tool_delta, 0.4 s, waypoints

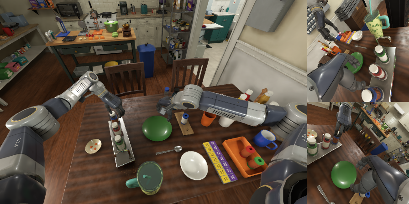R 56 490 390, 0 100 0, -56 0 83, 56, tips 15 11 125, 24 82 126, 6 83 126, -10 40 66, -22 39 60. L -225 556 450, 0 100 0, -93 0 35, 52, tips 15 -13 125, 24 -81 126, 6 -80 125, -10 -40 66, -21 -40 59. Base. Camera 777, 0 71 70, 100 0 0

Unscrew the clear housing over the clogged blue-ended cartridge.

R501498499500500500499t500500500i500500500m500500500r500500500l500500500 L502499499500500500499t500500500i500500499m500500500r500500500l500500500 B526497521
